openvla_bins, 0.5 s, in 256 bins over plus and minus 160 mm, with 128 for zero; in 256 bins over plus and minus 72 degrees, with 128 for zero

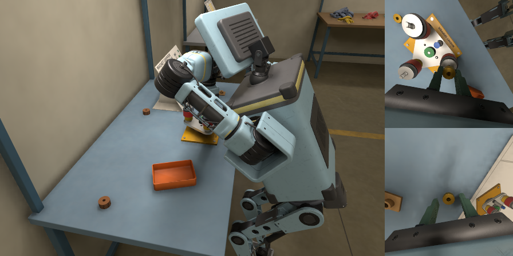R 44 -222 1670, 2 83 56, -91 24 -33, 50. L 71 -91 1197, 2 83 56, 42 50 -76, 28. Base. Camera 774, -1 -83 -56

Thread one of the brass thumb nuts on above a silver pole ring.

128 135 133 128 133 131 41 128 132 131 128 128 128 42 128 128 128
